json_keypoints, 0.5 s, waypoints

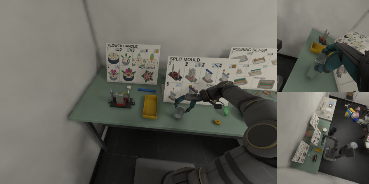R 391 -40 89, -22 33 -92, 37 90 23, 41, tips 13 13 104, 20 67 105, 5 66 105. Base. Camera 22 165 553, 72 6 -69, 9 -100 0
{"arm": {"points": [417.5, -79.8, 199.6, 379.5, -67.7, 82.4, 402.0, -13.0, 96.6], "thumb": [12.7, 13.4, 104.4], "index": [20.4, 67.3, 105.2], "middle": [5.0, 66.5, 104.8]}, "base": [0.0, 0.0, 0.000]}

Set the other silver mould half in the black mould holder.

{"arm": {"points": [375.3, -48.7, 329.4, 389.7, -65.3, 209.1, 402.3, -20.8, 213.5], "thumb": [15.2, 45.1, 94.2], "index": [19.0, 50.3, 102.3], "middle": [4.5, 50.3, 100.0]}, "base": [0.0, 0.2, 0.000]}
